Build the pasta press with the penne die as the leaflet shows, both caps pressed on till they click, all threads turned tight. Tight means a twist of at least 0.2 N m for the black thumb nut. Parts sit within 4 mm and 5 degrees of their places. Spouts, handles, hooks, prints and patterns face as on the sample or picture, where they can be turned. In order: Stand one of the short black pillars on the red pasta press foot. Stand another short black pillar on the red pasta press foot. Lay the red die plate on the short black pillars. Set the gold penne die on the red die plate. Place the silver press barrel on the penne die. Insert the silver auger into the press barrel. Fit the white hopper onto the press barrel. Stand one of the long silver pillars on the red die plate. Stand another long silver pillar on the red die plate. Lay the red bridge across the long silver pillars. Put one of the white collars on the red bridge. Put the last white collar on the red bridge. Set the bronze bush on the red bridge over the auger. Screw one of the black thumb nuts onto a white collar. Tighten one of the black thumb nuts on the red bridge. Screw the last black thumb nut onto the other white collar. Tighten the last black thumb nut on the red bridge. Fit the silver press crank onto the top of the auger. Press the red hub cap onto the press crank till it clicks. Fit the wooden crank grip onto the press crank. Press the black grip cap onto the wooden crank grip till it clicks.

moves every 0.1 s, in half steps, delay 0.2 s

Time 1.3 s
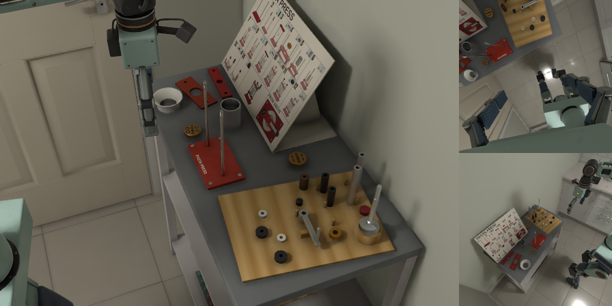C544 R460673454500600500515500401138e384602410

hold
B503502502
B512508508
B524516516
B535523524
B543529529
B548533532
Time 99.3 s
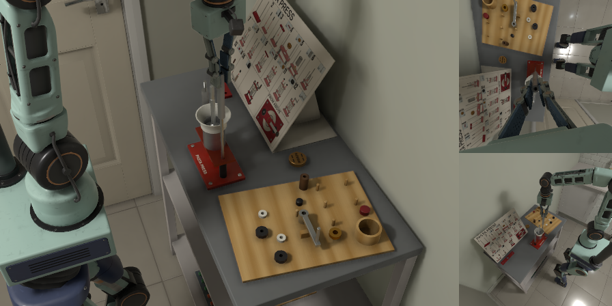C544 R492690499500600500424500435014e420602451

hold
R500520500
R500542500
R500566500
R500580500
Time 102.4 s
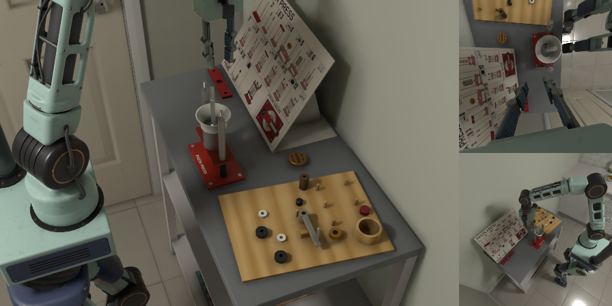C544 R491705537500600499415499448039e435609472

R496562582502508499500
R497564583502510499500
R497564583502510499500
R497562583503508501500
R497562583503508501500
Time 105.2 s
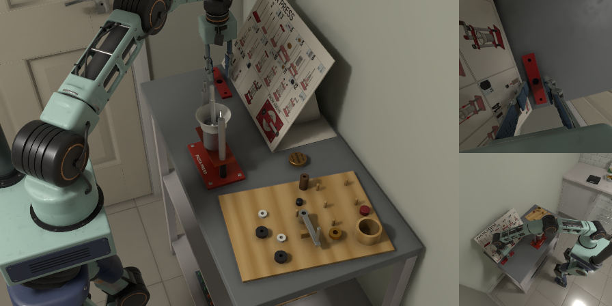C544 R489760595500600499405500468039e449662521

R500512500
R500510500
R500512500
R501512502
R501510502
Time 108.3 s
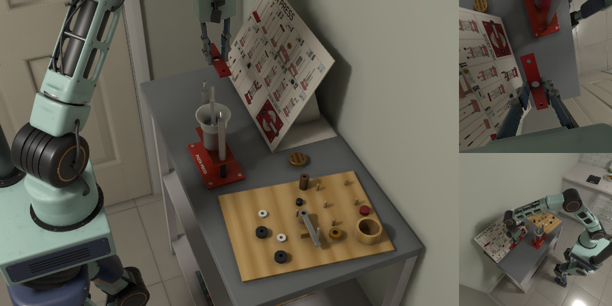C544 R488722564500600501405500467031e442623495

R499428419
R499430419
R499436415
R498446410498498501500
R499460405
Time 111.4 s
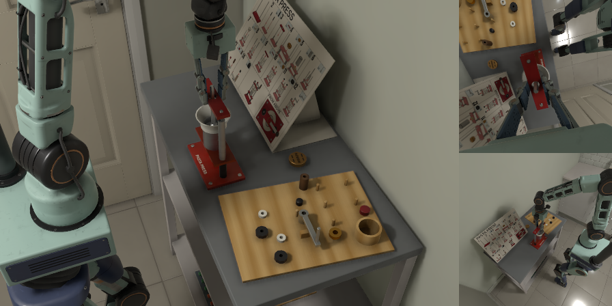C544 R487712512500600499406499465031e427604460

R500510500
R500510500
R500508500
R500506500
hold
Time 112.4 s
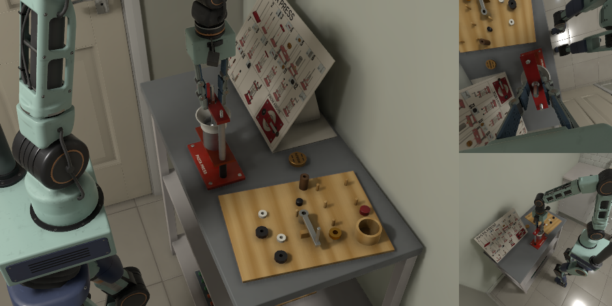C544 R487716512500600500406499465031e428605461

hold
hold
hold
hold
R500478500
R500454500
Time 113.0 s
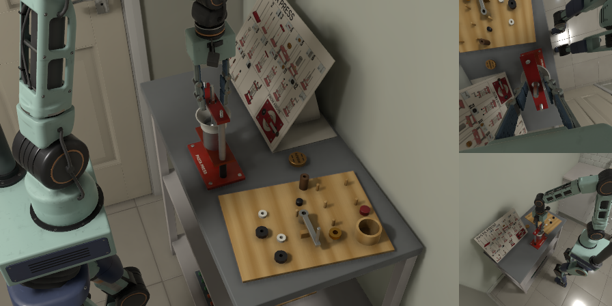C544 R487716512499600500406499465041e428605461

R500426500
R506414494500500500495
R521436470500498500500
R537478440498494501500
R549516425498492501500
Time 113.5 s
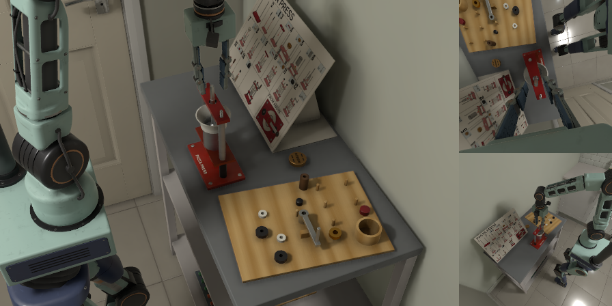C544 R487701512500600500406500465039e424603457

R549546422500492500500
R545568427500492500500
R539580436500492500500
R536588445499494498500
R534590449499496498500
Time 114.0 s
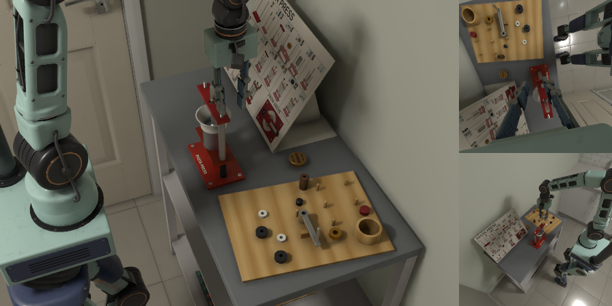C544 R498707493499600500409499459036e427604455

R532592450499494498500
R530592451500494500500
R530590451502496499500
R531590449501496497500
R528582455501494497500
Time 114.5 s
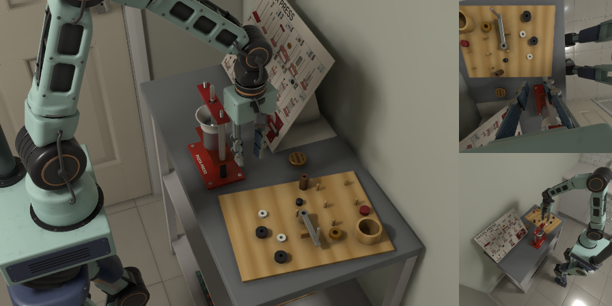C544 R507732479499600500411499454036e441608460

R524572463499494498500
R517556475
R510538486
R504522495
R501512497
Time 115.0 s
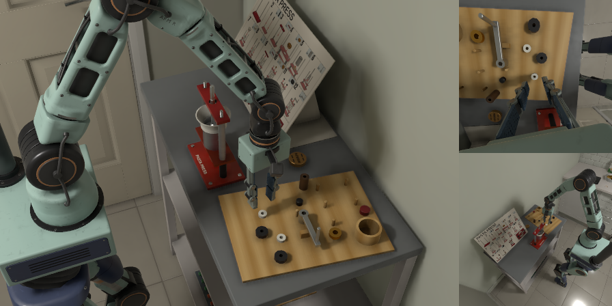C544 R514753468499600500414499450036e457616462

hold
R500500500
hold
hold
R500516500
R500530500
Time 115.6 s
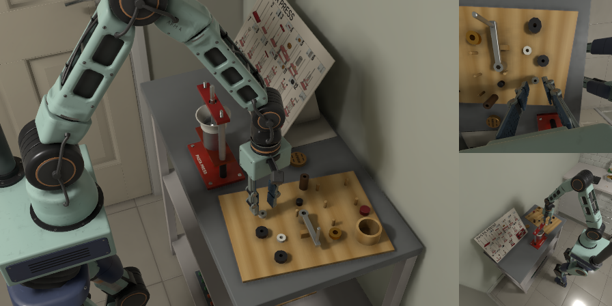C544 R515756467500600500413500450036e460618463

R500534500
R500526500
R500514500
hold
R500500500
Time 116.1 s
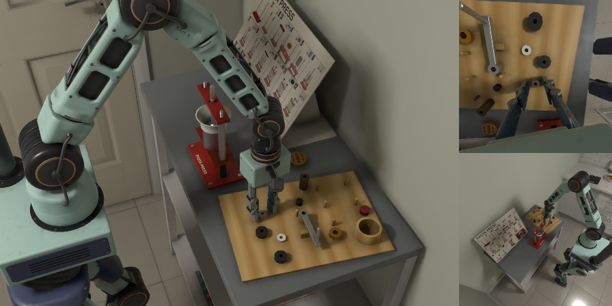C544 R515763467500600500413500450036e464621464

R500500500500500500473
hold
hold
hold
hold
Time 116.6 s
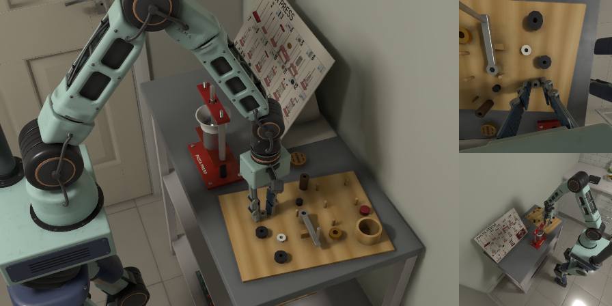C544 R515763467500600500413500450022e464621464

hold
hold
hold
R500478500
R498454501
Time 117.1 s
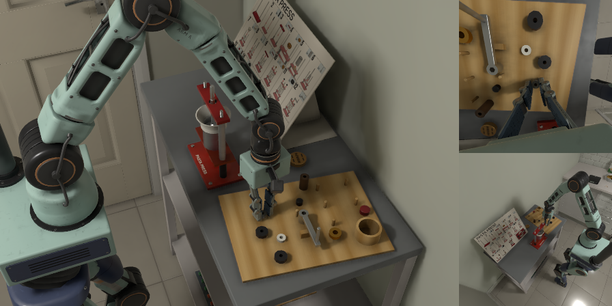C544 R515763467500600500413500450018e464621464

R494426506
R490408514500498500500
R478400529500496500500
R468404543501492502500
R461408550499492503500
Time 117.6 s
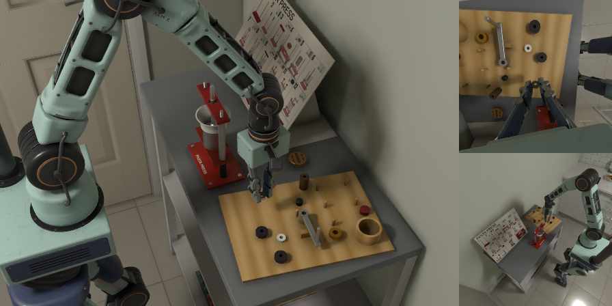C544 R513746469501600500414501449018e454614462

R460412552498492501500
R461412554498492501500
R461412554501490502500
R461414554501490502500
R459414558501492502500
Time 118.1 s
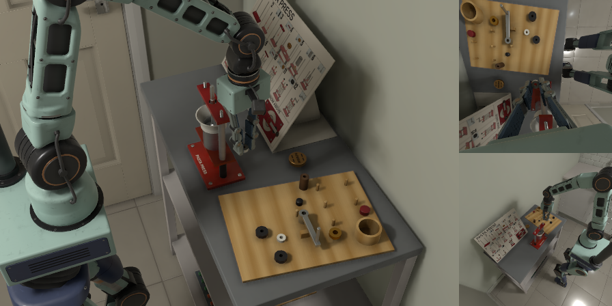C544 R503721483501600500418500443018e434605457

R460428555499492503500
R463448553499492503500
R475486538501494502500
R486518519
R496524505
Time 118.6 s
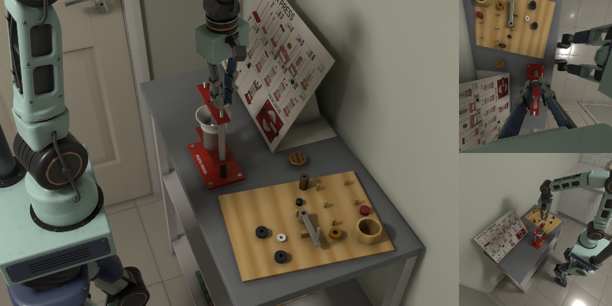C544 R493702498500600500423500436018e423603453

R501514502
hold
R500502500
hold
hold
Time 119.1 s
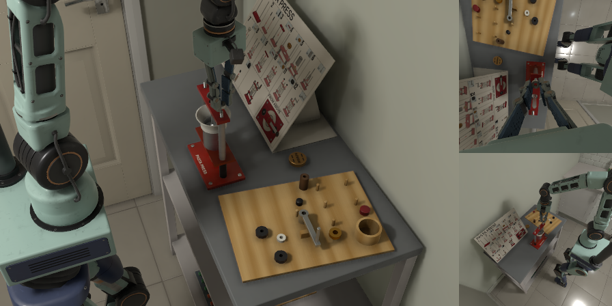C544 R492706499500600500423500436018e424603454

R500502500
R500508500
R500512500
R500512500
R499512498
R499510498
R500510500
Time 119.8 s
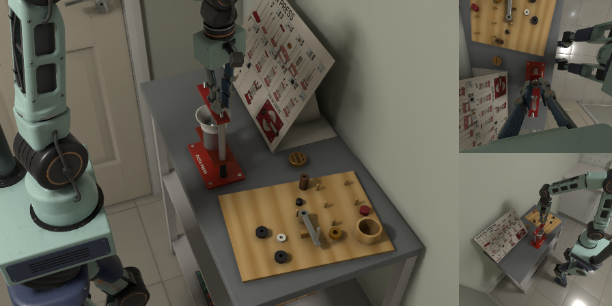C544 R492708499500600500423500436018e424603454

R500512500
R500512500
R500510500
R500510500
R500512500
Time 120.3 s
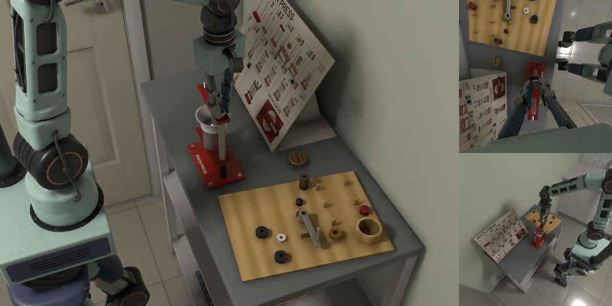C544 R492711499500600500423500436018e425603455

R500512500
hold
hold
R500502500500500500511
hold
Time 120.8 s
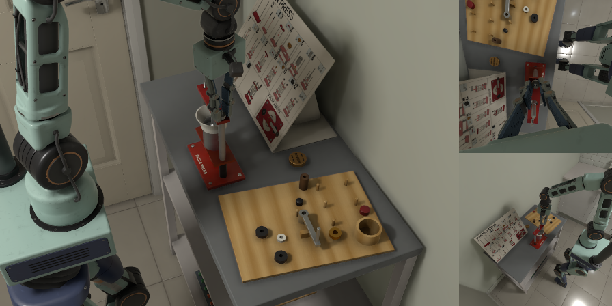C544 R492713499500600500423500436018e426603456

hold
hold
hold
hold
R500480500
R502460496500498500507
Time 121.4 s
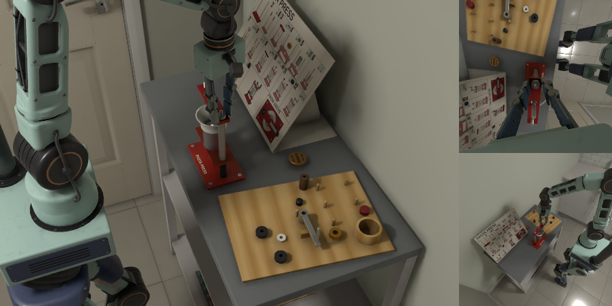C544 R492714499500600500423500436029e426604456

R514458481
R527474461500496500500
R539514443498494501500
R546552432498494501500
R547570433500494500500
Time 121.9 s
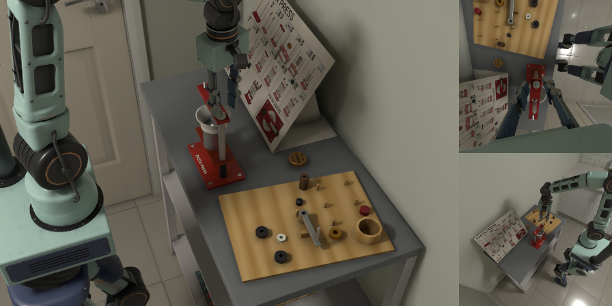C544 R494706495500600501425500434036e424603453

R548572430499492498500
R546572432499492498500
R546574432499494498500
R546574432499494498500
R546572432502492499500
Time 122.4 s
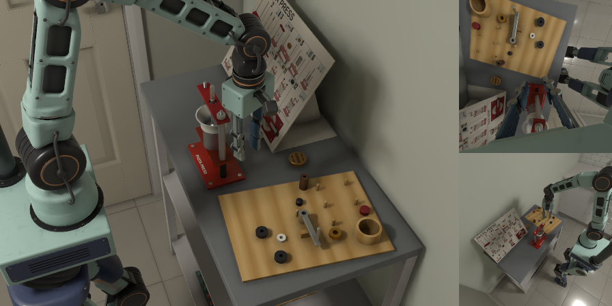C544 R507723476499600500429499429036e436606456

R545570434502492499500
R545570434499494498500
R538566441499494498500
R533560452499494498500
R521550467
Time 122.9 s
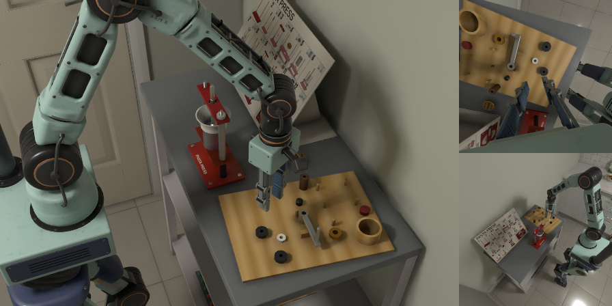C544 R519744457499600500434500425036e455614457

R512538485
R504522495
R502510499
R500504500
hold
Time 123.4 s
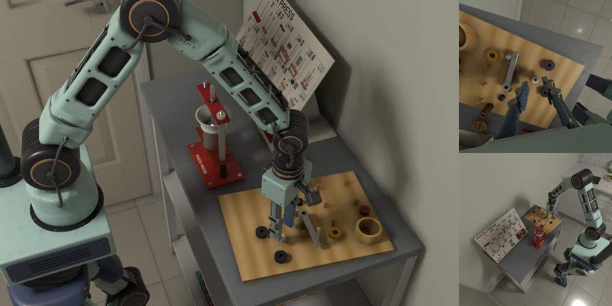C544 R524756449499600500436500423036e466621455

hold
hold
R500514500
R500530500
R500534500
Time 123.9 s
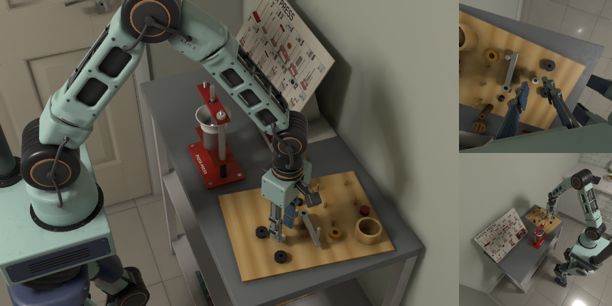C544 R525757449500600500436500423036e466621455

R500526500
R499514498
hold
R500500500
R501500502500500500473
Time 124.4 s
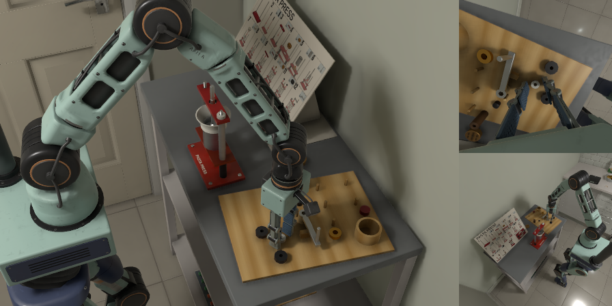C544 R524763449500600500436500423036e470624455

hold
R500500500
hold
hold
hold
hold
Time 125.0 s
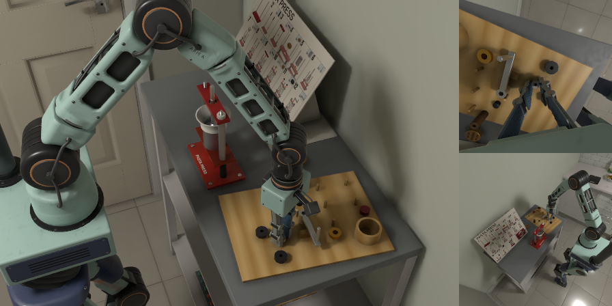C544 R524763449500600500436500423019e470624455

hold
R500478500
R498456501
R494428509
R489412519500500500500
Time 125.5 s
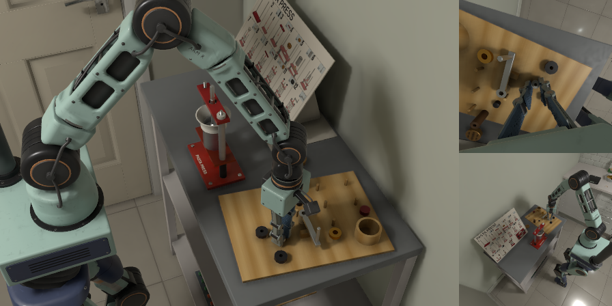C544 R525762449500600500436500423018e469623455

R479412540
R468422557
R461430569
R458432571
R457432574
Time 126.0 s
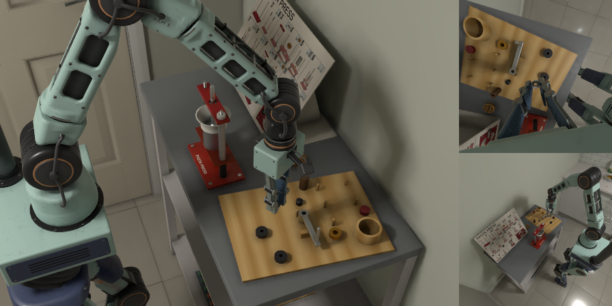C544 R520740457501600500436500423018e453612457

R457432574
R457432574
R458432575
R459434572
R460432574
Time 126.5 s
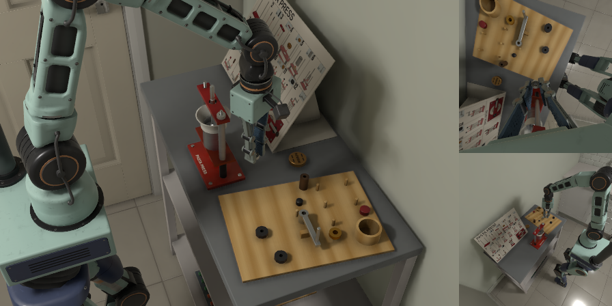C544 R508721478500600500436500423018e435606457

R458434575
R456438579
R455448580
R452454584
R450470588
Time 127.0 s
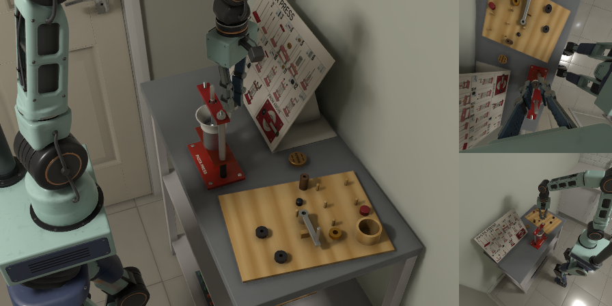C544 R497703498500600500436500423018e426603455

R450490588
R457518576
R467540560
R481546534
R493538512
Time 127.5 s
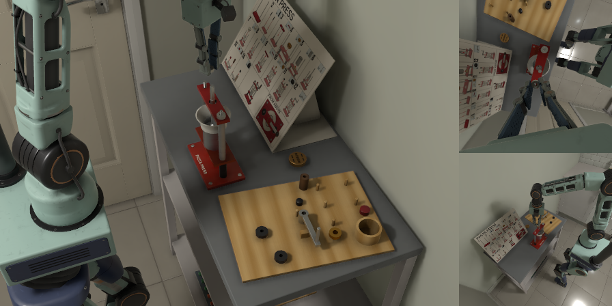C544 R484697521500600499436499423018e426604460

R498524504
R498512501
R500504500
hold
hold
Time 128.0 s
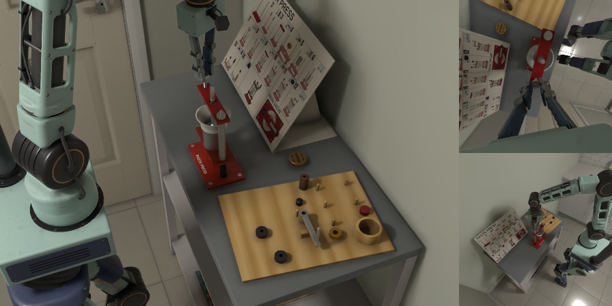C544 R482706526500600500436500423018e428605464

R500502500
R500508500
R500512500
R500512500
R500510500
R500510500
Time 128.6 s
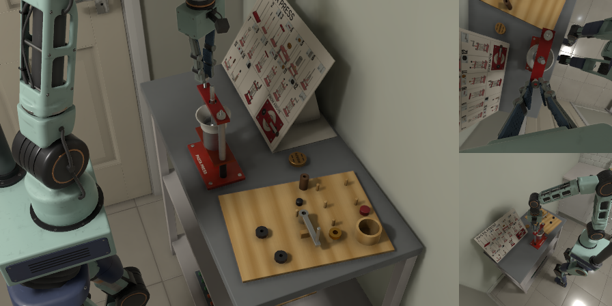C544 R482707526500600500436500423018e428605464

R500512500
R500512500
R500512500
R500512500
R500510500
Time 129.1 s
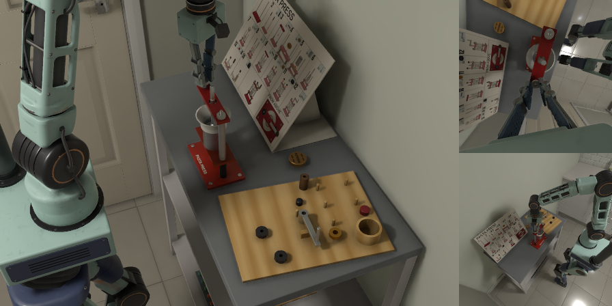C544 R482710526500600500436500423018e429606465

R500510500
R500510500
R500508500
hold
hold
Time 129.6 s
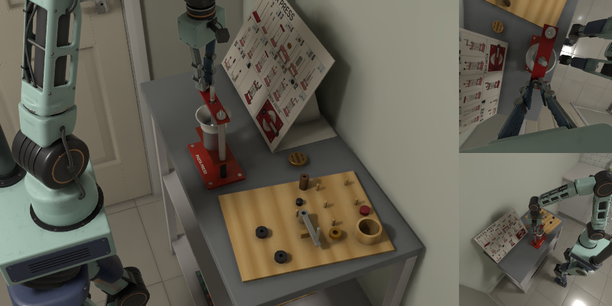C544 R482713526500600500436500423018e430606466

R500500500500500500511
hold
hold
hold
hold
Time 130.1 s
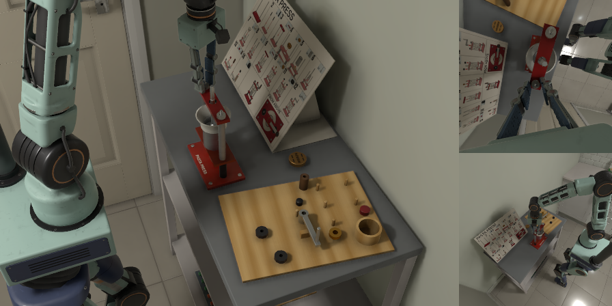C544 R482714526500600500436500423029e430606466

hold
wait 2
R502480499
R502456496500500500514
R513430487
R527418472500502500500
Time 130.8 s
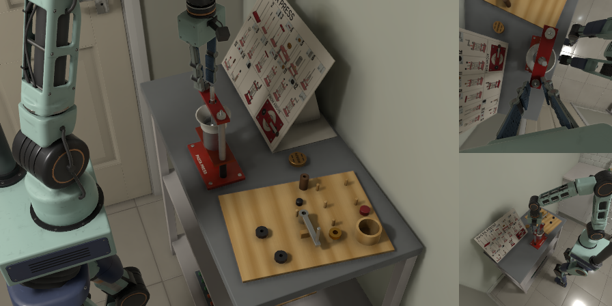C544 R482711526500600500436500423029e429606465

R549440451500504500500
R566472433500506500500
R575506424
R575528424498504501500
R574542427498506501500
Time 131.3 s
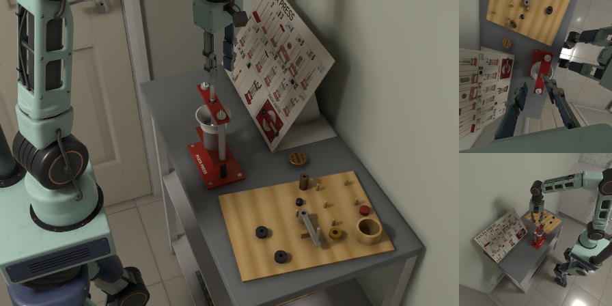C544 R493697514500600501434500425043e427604459

R573548428499506498500
R568550429499504498500
R565550431499504498500
R569550431499506498500
R570550432
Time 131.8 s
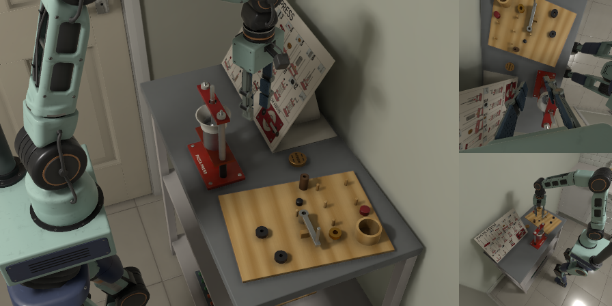C544 R513709493499600500431499428043e437607460

R571550429500504500500
R568548432502506499500
R570550428501506497500
R569548431499504498500
R569550431499504498500
